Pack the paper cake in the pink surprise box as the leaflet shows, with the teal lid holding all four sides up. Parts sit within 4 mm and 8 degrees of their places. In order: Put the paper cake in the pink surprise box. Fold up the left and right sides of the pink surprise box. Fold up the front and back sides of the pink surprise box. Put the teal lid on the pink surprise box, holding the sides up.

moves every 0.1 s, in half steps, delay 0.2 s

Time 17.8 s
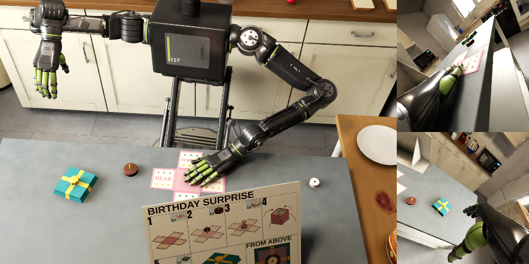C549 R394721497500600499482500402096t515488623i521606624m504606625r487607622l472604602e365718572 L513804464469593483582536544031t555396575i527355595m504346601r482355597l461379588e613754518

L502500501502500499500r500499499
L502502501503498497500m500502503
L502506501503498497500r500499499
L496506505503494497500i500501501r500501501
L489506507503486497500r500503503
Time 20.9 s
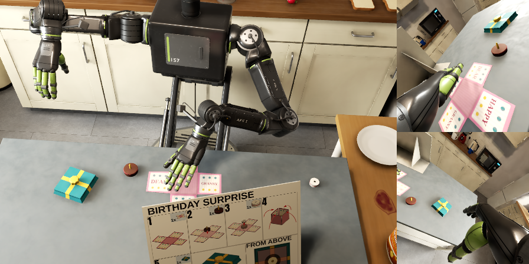C549 R394721496500600500482500402096t515488623i521606624m504606625r487607622l472604602e365718572 L493780456498600496558504582028t555396575i527360601m505347602r482355598l460377585e577765494

hold
hold
hold
hold
hold
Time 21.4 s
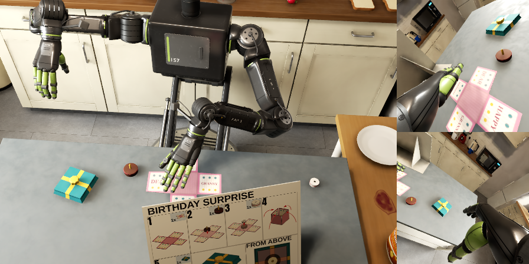C549 R394721497500600499482500402096t515488623i521606624m504606625r487607622l472604602e365718572 L491774453502600502558498582028t555396575i526360601m505347602r482355598l460377585e571760490

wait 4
Lt512509505i499502501m500503503r500501500
Lt523535522i497514513m500514513r501505505l501501502
Lt512565539i496524518m499527519r503515513l503504505
Lt475586544i496523515m499533516r504528520l507510511
Lt445580528i498518509m500531510l510518516
Lt452552510i499511505m500519505r502515508l508513511
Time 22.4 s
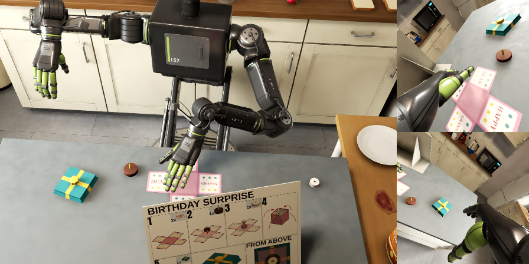C549 R394721497501600500482500402096t515488623i521606624m504606625r487607622l472604602e365718572 L491775453502600502558498582045t577429596i523375614m504362615r483361604l461379587e571760490

Lt470526498m500509502r501512504l504507505
Lt488511497i500502501r501509503l501502501
Lt493504498
L506498500t496489501i500506501m500508500r500509501l501505503
L517500493502498499500t498483501i500512501m500512500r500512500l501508505
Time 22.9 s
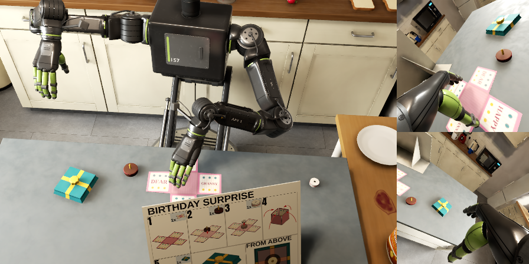C549 R394721497501600500482500402096t515488623i521606624m504606625r487607622l472604602e365718572 L491775453502600502558498582096t519511624i521394624m504393625r487392621l471395602e571760490

L529502486505494497500t499484501i500514501m500512500r500511500
L534500483506494495500t500487500i500512500m500512500r500511500l501506503
L537500482506494495500t500487500i500511500m500512500r500511500l501508503e517486499
L537502482506494495500t500487500i500511500m500512500r500511500l500509503
L537502482506494495500t500488500i500511500m500512500r500511500l500510502
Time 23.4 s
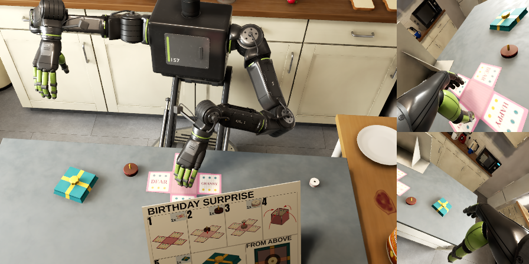C549 R394721497501600500482500402096t515488623i521606624m504606625r487607622l472604602e365718572 L496775450504600505555494583069t515493624i521410626m504408625r487407622l472404607e573759490

L537500482506494495500t500491500i500512500m500512500r500512500l500513500
L537500482506494493500t500492500i500512500m500512500r500512500l500511500
L537502482506494493500t500492500i500513500m500512500r500513500l500510499
L537502482504494495500t500491500i500511500m500512500r500513500l500511500
L537500482504494495500t500497500m500505500r500506500l500512500
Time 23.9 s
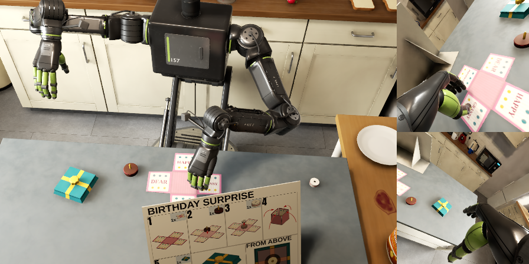C549 R394721497501600499482500402096t515488623i521606624m504606625r487607622l472604602e365718572 L506776445508599511550487586033t515476624i521429626m504428625r487426622l473423609e577757490

L537500482506494495500t500497500m500504500r500505499l500505500
L537500482506496495500t500498499i500503499l500504500
L537502482506496495500t501490497i500506498m500504499r500502500
L534506483506494495500t500496499i500502499m500501499
L531510486504494495500t501492498i500503499m500502499
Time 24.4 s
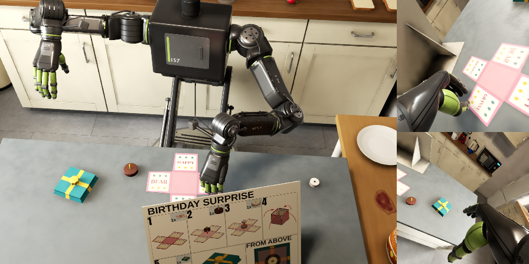C549 R394721497501600499482500402096t515488623i521606624m504606625r487607622l472604602e365718572 L515777440512598516545480587014t515468624i521440625m504439625r487439621l472435609e580755491

L521512492503496497500t500505501i500497501m500499500
L513512498t500499500i499500500m500501500
L506512500t499505502i500497501m500499501
L504514501
L503514503
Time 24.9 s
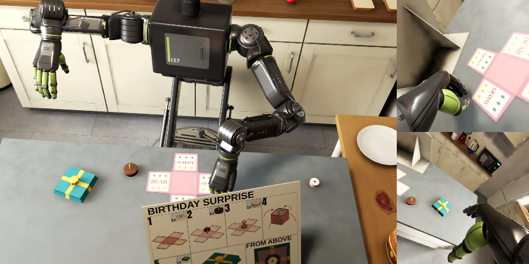C549 R394721497501600500482500402096t515488623i521606624m504606625r487607622l472604602e365718572 L522779436514597520540476588008t516464623i521442625m504440625r487439622l472437609e581754491

L503514503
L501514502i500499500
L501514502
L501512502
L503510503
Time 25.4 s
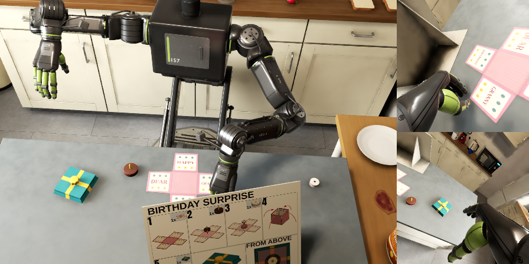C549 R394721497501600499482500402096t515488623i521606624m504606625r487607622l472604602e365718572 L522784437514597520541476588012t515467624i521440625m504440625r487439622l472437609e582756492

L503506503
hold
hold
hold
L501502502
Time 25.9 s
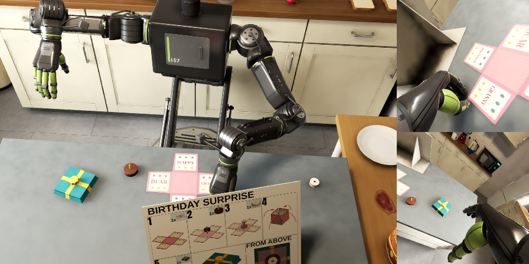C549 R394721497501600500482500402096t515488623i521606624m504606625r487607622l472604602e365718572 L522786437514597520540476588012t515467624i521440625m504440625r487439622l472437609e583758493

L501506502
L502510501
L502508501
L503496503
L503496503i500498501
hold
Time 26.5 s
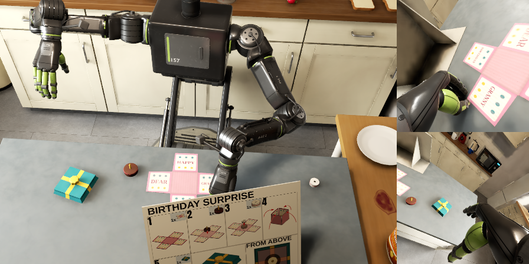C549 R394721497501600499482500402096t515488623i521606624m504606625r487607622l472604602e365718572 L522787437514597520541476588011t515467624i521441625m504440625r487439622l472437609e583758493

hold
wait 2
L502498507
L502498513499500498500
L503498518499496498500
L504498520500490500500
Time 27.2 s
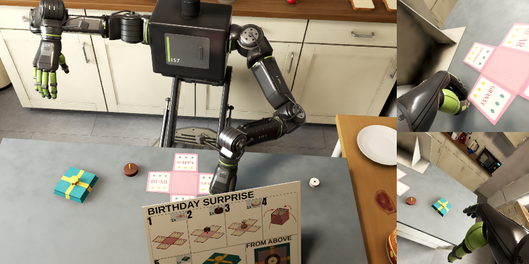C549 R394721497501600500482500402096t515488623i521606624m504606625r487607622l472604602e365718572 L522787437514597520540476588012t515467624i521440625m504440625r487439622l472437609e583758493

L506498523500486500500
L507498525500484500500
L506498529500482500500
L505498531500480500500
L503498530500480500500
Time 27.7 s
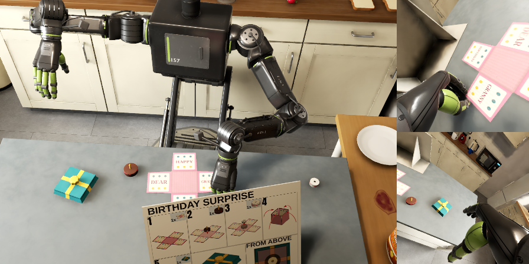C549 R394721497501600500482500402096t515488623i521606624m504606625r487607622l472604602e365718572 L523787443514597521532476592012t515467624i521439625m504440625r487439622l472437609e585759495

L504498528500482500500
L502498528500482500500
L502498528500482500500
L501498525500484500500
L500498521500488500500
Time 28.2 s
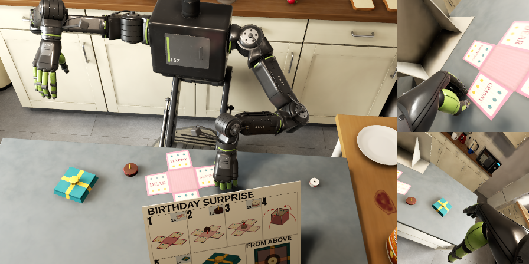C549 R394721497501600500482500402096t515488623i521606624m504606625r487607622l472604602e365718572 L523787450510597523515476596012t515467624i521439625m504440625r487439622l472437609e586761497

L500498515502492501500e502494499
L501498511502494501500e505488497
L500498506500496500500
L501498504
hold
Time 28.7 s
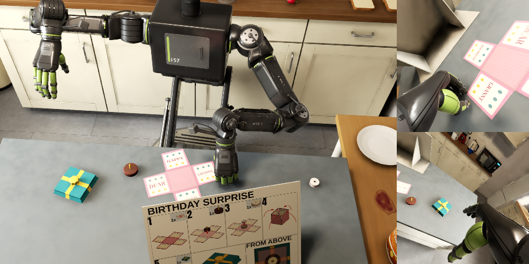C549 R394721497501600499482500402096t515488623i521606624m504606625r487607622l472604602e365718572 L523787455507597524505476597012t515467624i521439625m504440625r487439622l472437609e587761497

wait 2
R504500499
R511508484
R527524458501502502500
R545544432503502503500
R566566411503500505500
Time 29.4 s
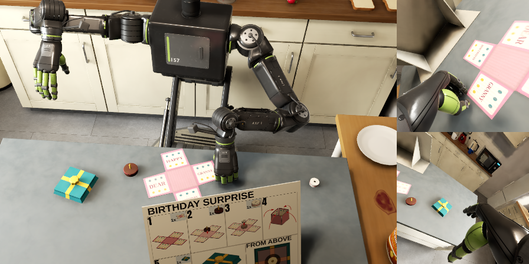C549 R395722495501600499482500402096t515488623i521606624m504606625r487607622l472604602e365718571 L523787455507597524504476597012t515467624i521439625m504440625r487439622l472437609e587761497

R586588403
R604604404499496504500e532508399
R619616417498492501500e538516401
R624616435496488499500e542522408
R621610457497486497500
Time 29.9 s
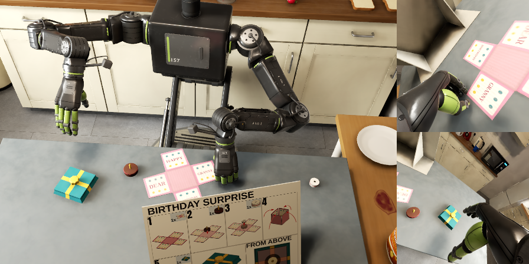C549 R413742472497600502483502402096t515488623i521606624m504606625r487607622l472604602e370718549 L523787455507597524504476597012t515467624i521439625m504440625r487439622l472437609e587761497

R607594476497486495500
R584572490497490495500
R551542497497494497500e518514474
R523516501499496498500
hold
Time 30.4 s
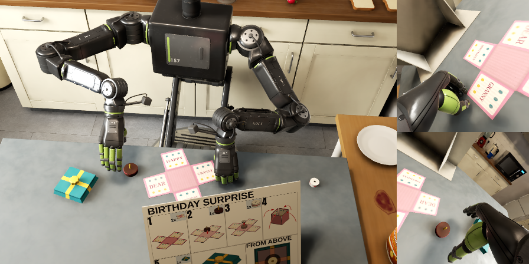C549 R442769461499600501493501400096t515488623i521606624m504606625r487607622l472604602e381725529 L523787455507597524504476597012t515467624i521439625m504440625r487439622l472437609e587761497

hold
hold
hold
hold
hold
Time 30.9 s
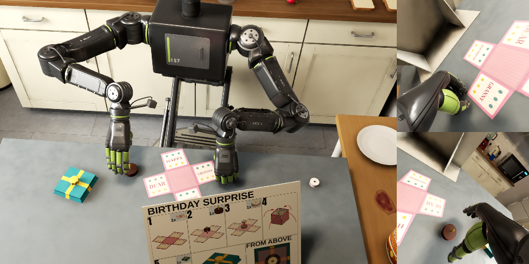C549 R445771460500600500495500400096t515488623i521606624m504606625r487607622l472604602e382725528 L523787455507597524504476597012t515467624i521439625m504440625r487439622l472437609e587761497

R499496504
hold
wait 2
Rt500510501i500490501m500489500r500489500l500492504 L505482497t500510500i500490500m500489500r500491500l500491500e508480494
Rt500512501i500488501m500488500r500488500l500491505 L514464496t500518500i500482500m500487500r501487500l499483500e517458491
R501496502t500514501i500487500m500488500r500489500 L534448498m500486500e539438497
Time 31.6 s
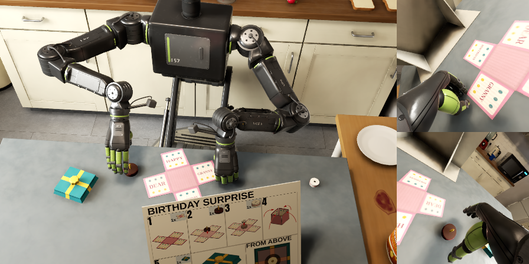C549 R445771461500600500495500400096t515488623i521605624m504606625r487606622l472604602e382725528 L523787455507597524504475597013t515467624i521439626m504439625r487439622l472437609e587761497

Rt500503500i500501500m500499500r500494500l501495502 L556442502m500490500r500490500l501491500e551446511
Rt500511501i500495501m500496500r500493500l501494502 L577446502498498501500e560462529
Rt500505500i500495500m500495500r500496500l500498501 L592456500493496502500l501499500
Rt500503500i500497500m500495500r500497500l500497501 L601472497491494502500
Ri500498499m500496500 L604488496489494501500
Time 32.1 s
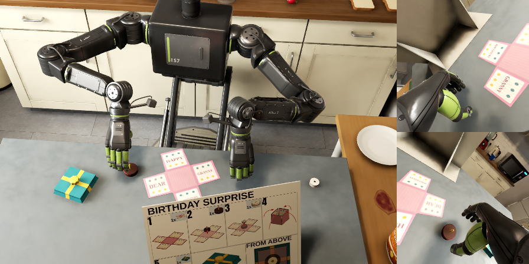C549 R445771461500600500495500400071t515505625i521591626m504593625r488590622l473592608e382725528 L537774454506597523503477597048t515484624i521422626m504422625r488422622l473419610e597749499

Rt500509500i500496500 L604494496489494501500
Rt501522498i500489500m500495499 L604496494489492501500
Rt500504500i500497500m500498500 L606496494489492503500
Rt500490500i500503500m500501500 L604494494487494502500
L604494496487494500500
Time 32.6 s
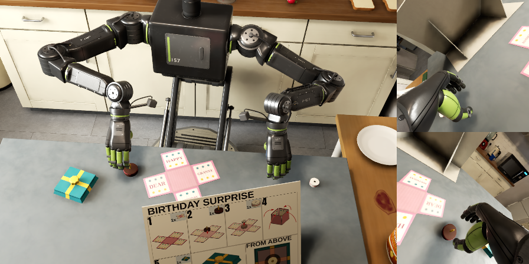C549 R445771461500600500495500400048t516520624i521582626m504586625r488588622l473590609e382725528 L564772452503599513497487599049t515485624i521422626m504421625r488422622l473419610e616743517

L602496495487492500500
L593494495489492501500
L580494497491494502500
L559496499491496502500
L540498499
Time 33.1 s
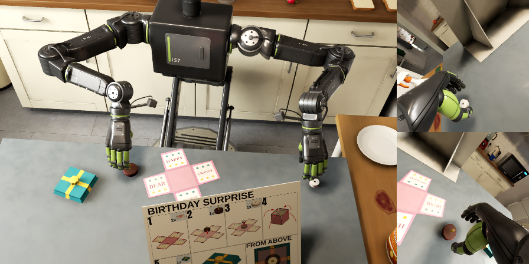C549 R445771461500600500495500400065t515506625i521587626m504587625r488588622l473590609e382725528 L591771450501600503491497600049t515485624i521422626m504421625r488422622l473419610e627732537

L518496501
hold
hold
L498498501
hold
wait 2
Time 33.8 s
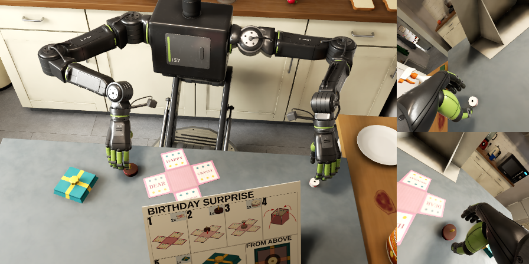C549 R445771461500600500495500400066t515506625i521587626m504587625r488588622l473590609e382725528 L598771449500600500490500599049t515485624i521422626m504421625r488422622l473419610e629727543

hold
hold
L495496503
L495494503
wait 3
R500516500 L504514501
R501534498 L508532500
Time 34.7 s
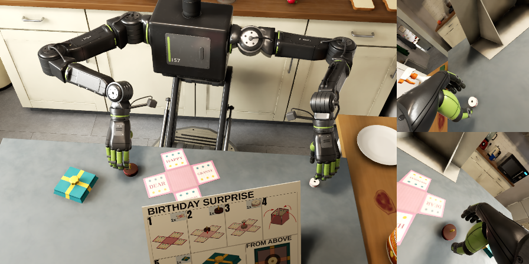C549 R445771461500600500495500400066t515506625i521587626m504587625r488588622l473590609e382725528 L598771449500600500490500599049t515485624i521422626m504421625r488422622l473419610e629727543

R502546499 L511544499
R502550499 L509548497498500499500
R500550500 L504548499
R499542502 L499540502
R499532502 L499530502
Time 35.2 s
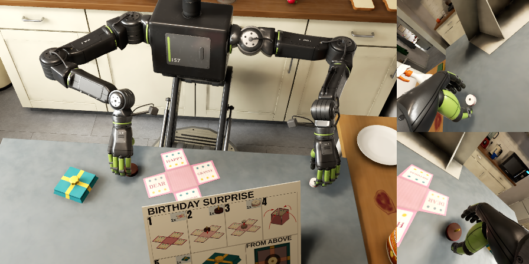C549 R446780460500600500495500400066t515506625i521587626m504587625r488588622l473590609e383730527 L600780448500600500489500599049t515485624i521422626m504421625r488422622l473419610e629727543

R499520502 L499520502
R499510502 L498510501
hold
Ri500501500
L499496502
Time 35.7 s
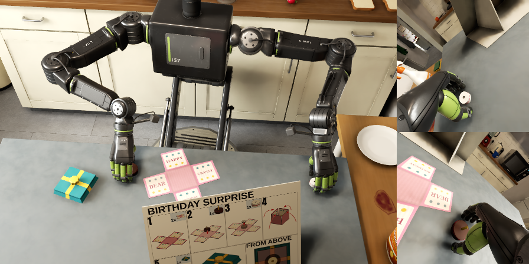C549 R446788459500600500495500400065t515506625i521586626m504587625r488588622l473590609e383734527 L600788448500600500489500599049t515485624i521422626m504421625r488422622l473419610e629728542

Rt500505500i500495500m500494501r500494500l500494500 Lt500493500i500506500m500506500r500506500l500505500
Rt500511500i500489500m500488501r500488500l500487500 Lt500487500i500512500m500512500r500512500l500511500
Rt500511500i500489500m500488500r500488500l500488500 Lt500488500i500512500m500512500r500512500l500510500
Rt500509500i500495500m500493500r500495500l500495500 Lt500497499i500502499m500501499r500505500
Rt500503500i500496500m500495500r500496500l500498500 Lt501493498i500504499m500502499r500503500l500504500
Rt500503500m500497500 Lt501491498i500504499m500502499r500504500l500506500
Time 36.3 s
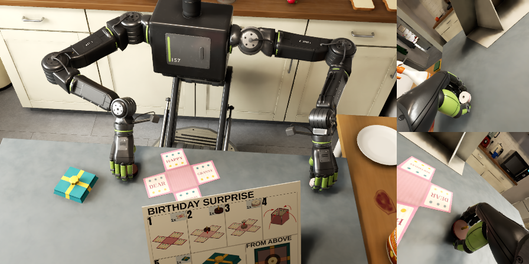C549 R446788459500600499495499400046t515515625i521577626m504577626r488577622l473577609e383734527 L601788448500600500489500599026t515474625i521433626m504432626r488433622l472430610e629728542

Rt500500499i500498500m500499500r500495500l500497500
Rt500505499i500497499m500499499r500496500l500496500 Lt500494499i500504499
Rt500510498i500495499m500499499
Rt500509499 Lm500503500
Ri500494499m500497499r500499500l500499500
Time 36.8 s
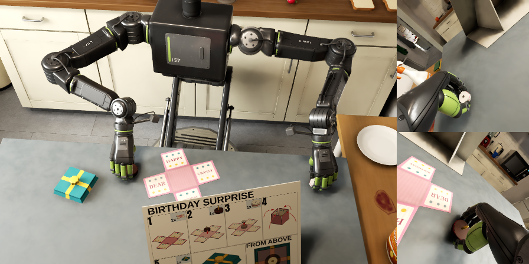C549 R446788459500600499495500400043t515517624i521576625m504575625r488571622l472573609e383734527 L601788448500600500489500599024t515471624i521433625m504432625r488437622l472436610e629728542

Rr500499500
Rr500499500l500499500
Rm500497500
hold
R497498503 L498494501
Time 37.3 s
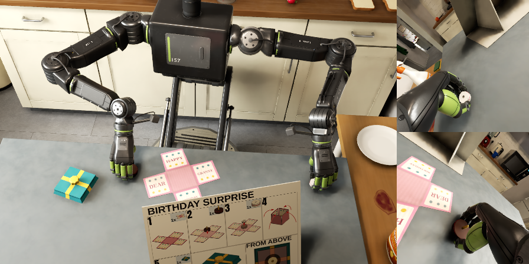C549 R446788459500600500495500400042t515518624i521576625m504575625r488570622l472572609e383734527 L601788448500600500489500599024t515471624i521433625m504432625r488437622l472436610e629728542

R497484503 L498480501
R497466503 L498462501
R499444502 L499444504
R499436502 L499436504
R499444502 L499446502
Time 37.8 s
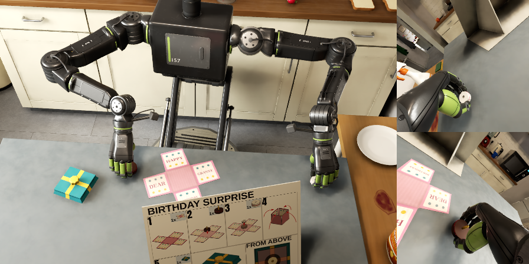C549 R446783460500600500495500400042t515518624i521576625m504575625r488570622l472571609e383732527 L600783448500600500489500599024t515471624i521433625m504432626r488437622l472436610e629728543

R499462502 L499462502
R499480502 L498480501
hold
R498498501
L499496502
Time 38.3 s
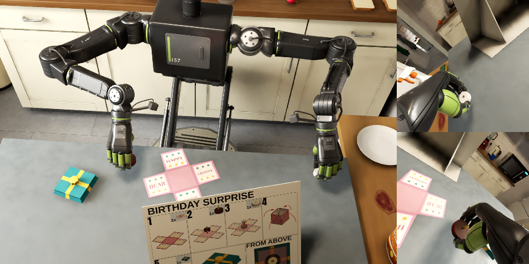C549 R446773460500600500495500400042t515518624i521576625m504575625r488570622l472571609e383727527 L600773448500600500490500599024t515471624i521433625m504432626r488437622l472436610e629726543

R499498502 L497496503
R512500502500494500500 L483494509500502500500
R528500498500486500500 L465494519500506500500t500493499i500505500m500504499r500501500l500501500
R545500495498478499500t501508499 L445490531500512500500
R558500494498470499500 L427488541500516500500
R573502495500464500500 L415488547500518500500
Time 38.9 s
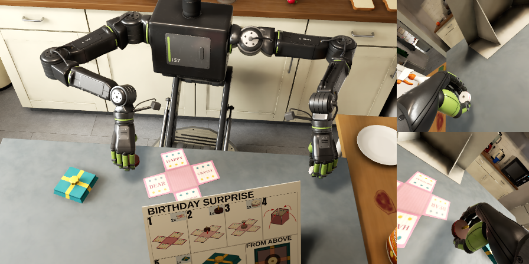C549 R450773459500600500502500400042t515518624i521576625m504575625r488570622l472571609e384727526 L596772451500600500493500600023t515471624i521434626m504433625r488438622l472436610e629726543

R580502491500460500500 L412488551500520500500
R584502490498460499500 L407486551500520500500
R582504491498462499500 L407486551502520501500m501503499r500501500
R575512493500472500500 L405486551502520501500t500493498i499504499
R569520494500482500500 L408488550500520500500
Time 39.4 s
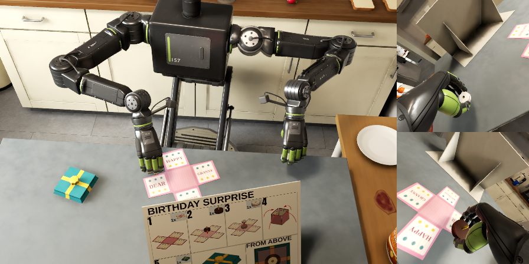C549 R471774456499600500536500407042t515518624i521576625m504575625r488570622l472571609e393728517 L573770464500600500510500600023t515472624i521434626m504433625r488438622l472437610e629726544

R560526495 L415488546499518502500i499503499
R549526496499498498500 L427490541501516502500i500504499
R537520496 L445492531502512501500t501492498
R523512499 L462494522500508500500e486516471
R510504501 L480494511500504500500e494502486
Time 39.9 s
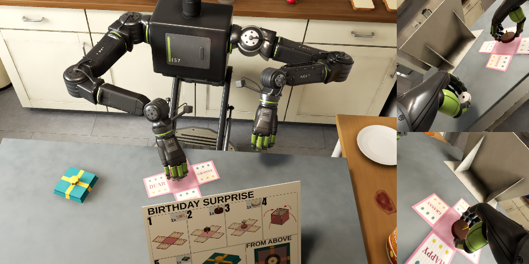C549 R488781454500600500547500412042t515518624i521576625m504575625r488570622l472571609e406731509 L551767475500600500526500596023t515472624i521434626m504433625r488439622l472437610e626735533

L492496506
hold
hold
hold
R499506496 L499498502
R498516491
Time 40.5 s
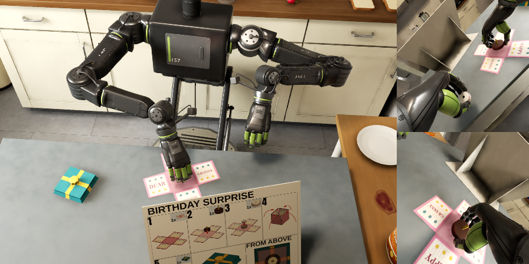C549 R490782454500600500546500411042t515518624i521576625m504575625r488569622l472571609e408732508 L548767477500600500529500596023t515472624i521434626m504433626r488439622l472437610e624737529

R498520493
R499516498
hold
hold
hold
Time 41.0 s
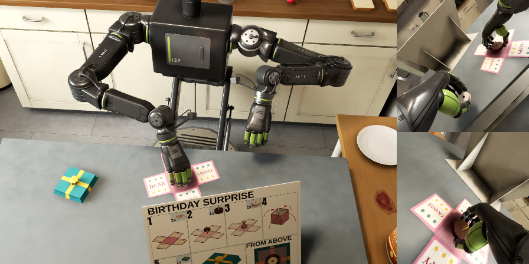C549 R490786452500600500546500411042t515518624i521576625m504575625r488570622l472571609e409734507 L548767477500600500529500596023t515472624i521434626m504433626r488439622l472437610e624737529

hold
R498498501
R498502501
R499508502
R499508502
R499504504
R499498502
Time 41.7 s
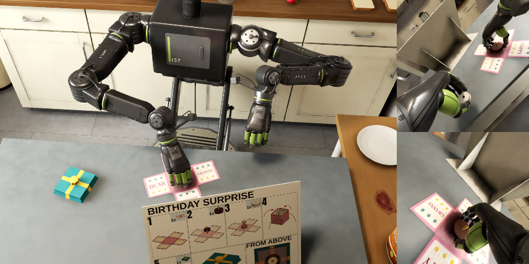C549 R490787452500600500546500411042t515518624i521576625m504575625r488570622l472571609e409735507 L548767477500600500529500596023t515472624i521434626m504433626r488439622l472437610e624737529

hold
R498498501
R497498503
hold
hold
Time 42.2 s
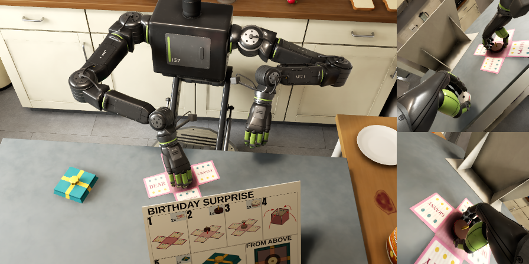C549 R490787452500600500546500411042t515518624i521575625m504575625r488570622l472571609e409735507 L548767477500600500529500596023t515472624i521434626m504433626r488439622l472437610e624737529

Rt501506500i500496500
Rt500502500i500499500m500499500
Rt500499500i500501500m500501500r500501500l500501500
Rt500497500i500504500m500504500r500504500l500504500
Rt500495500i500506500m500507500r500507500l500507500
Rt500490500i500511500m500511500r500515500l501512500
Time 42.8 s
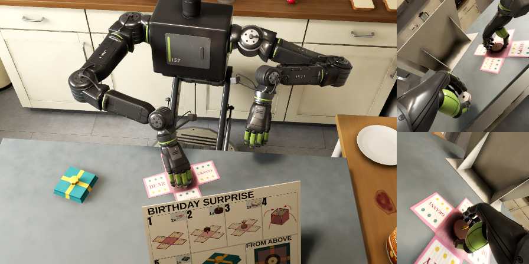C549 R490787452500600500546500411044t515517624i521577625m504575625r488570622l472572609e409735507 L548767477500600500529500596023t515472624i521434626m504433626r488439622l472437610e624737529

Rt500493500i500508500m500511500
Ri500503500m500509500
Ri500499500l500502500
Rl500502500
Rm501500500
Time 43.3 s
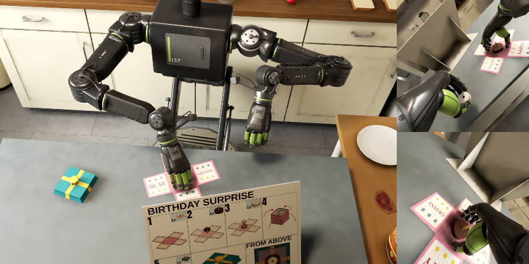C549 R490787452500600500546500411064t515508625i521586625m504589625r488585622l473584609e409735507 L548767477500600500529500596023t515472624i521434626m504433626r488439622l472437610e624737529

Rl499502500
Rm500498500
hold
Rm500497500
R499494502t500507500i500493500m500493500r500493500l500492500 L496498501
R499476502t500512500i500488500m500488500r500488500l500488500 L484496497
R496456501500502500500t500511500i500488500m500488500r500488500l500489500 L469494491
R484438497502510501500t500510500i500488500m500488500r500488500l500488500 L453494484
R469436493506522500500t500510500i500488500m500488500r500488500l500488500 L440494476
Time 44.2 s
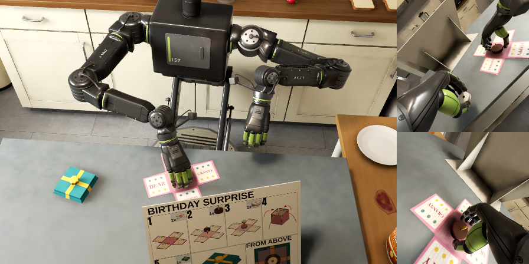C549 R490784452500600500546500411047t515516625i521577625m504579625r488577622l472578609e409734507 L546766476500600500529500596023t515472624i521434626m504433626r488439622l472437610e623738527

R450454487511536499500t500510500i500489500m500488500r500489500l501490500 L427492472
R436478483515546500500t500510500i500494500m500495500r500494500 L421492470500500500500
R430490481515550500500t500504500i500496500m500495500r500497500 L417492469
R430490481515552500500t500502500i500499500m500499500l500499500 L417492469
R432490484515552500500t500504498i500497499m500497499 L419490469499500502500
